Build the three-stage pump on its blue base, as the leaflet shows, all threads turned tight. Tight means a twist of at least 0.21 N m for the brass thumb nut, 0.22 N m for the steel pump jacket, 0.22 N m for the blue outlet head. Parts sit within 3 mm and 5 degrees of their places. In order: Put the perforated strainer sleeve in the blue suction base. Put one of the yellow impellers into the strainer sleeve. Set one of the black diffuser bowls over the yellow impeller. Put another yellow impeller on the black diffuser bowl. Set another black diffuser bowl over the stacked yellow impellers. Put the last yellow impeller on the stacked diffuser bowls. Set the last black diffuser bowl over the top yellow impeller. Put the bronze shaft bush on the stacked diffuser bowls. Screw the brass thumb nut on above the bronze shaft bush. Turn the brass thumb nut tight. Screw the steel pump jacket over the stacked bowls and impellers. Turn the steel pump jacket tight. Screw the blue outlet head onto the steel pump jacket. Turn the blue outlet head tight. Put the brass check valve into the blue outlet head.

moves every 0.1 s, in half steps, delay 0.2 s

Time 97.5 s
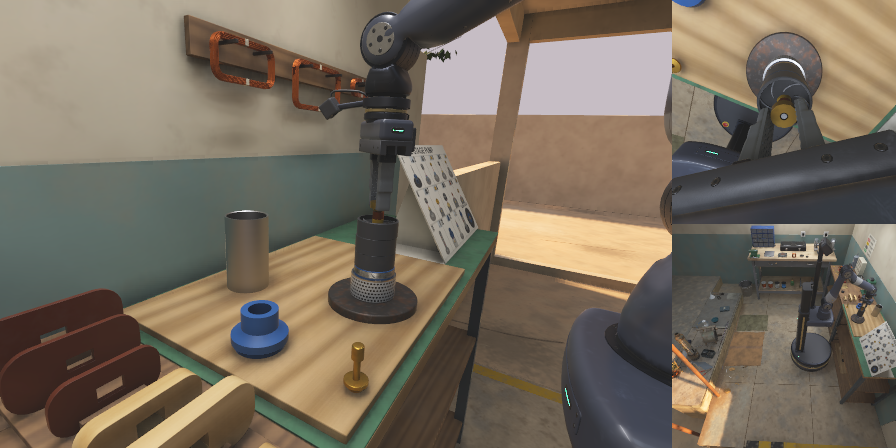C514 R523526386500600500503500600026e585424347

hold
hold
hold
R503500501500500500510
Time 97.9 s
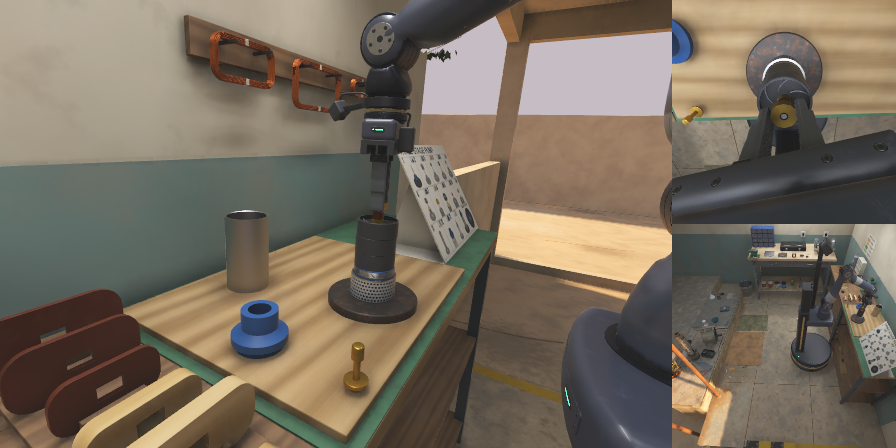C514 R523526386500600500531500595026e585424347

hold
hold
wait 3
R500498500500476500500
R500498500500432500500
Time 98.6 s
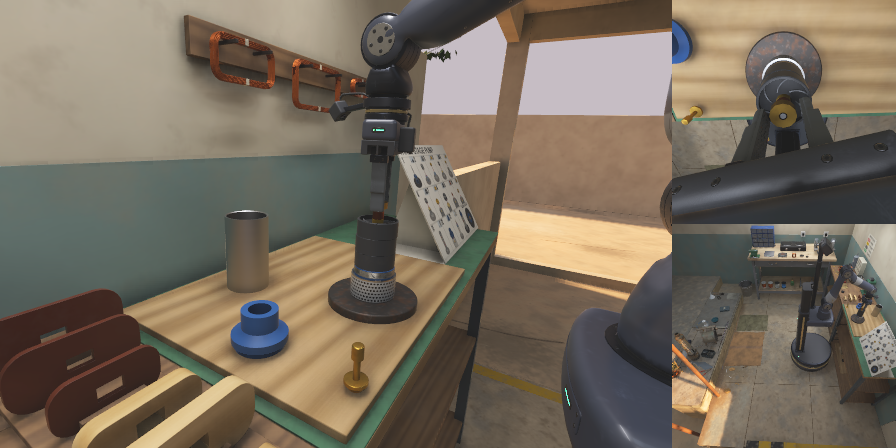C514 R523526386500600500531500595036e585424347

R500500500500404500500
R500500500500396500500
R502500499500392500500
R503498501500392500500
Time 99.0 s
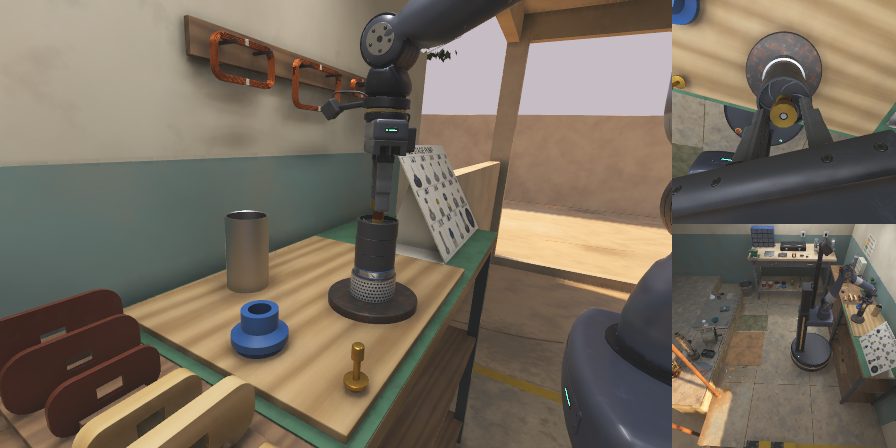C514 R523526386500600500479500598036e585424347

R501498502500394500500
R501500502500392500500
R502500499498392501500
R502500499498392501500
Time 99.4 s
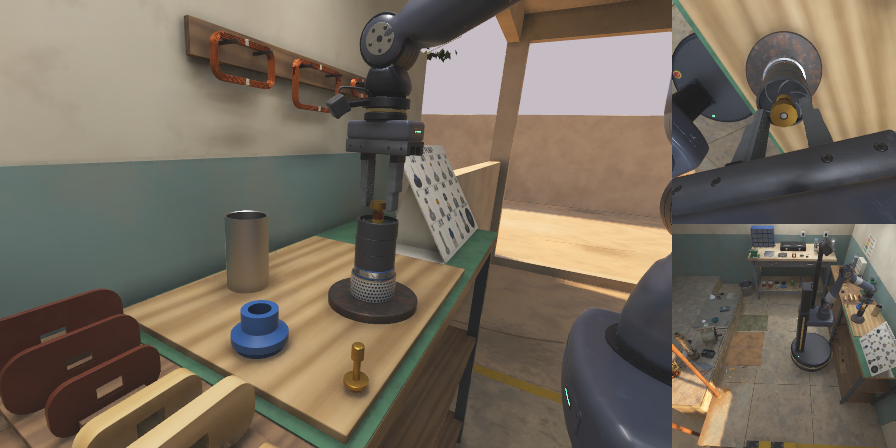C514 R523526386500600500421500561036e585424347

R502498499500392500500
R501500502500394500500
R501500502500394500500
R502500499500394500500
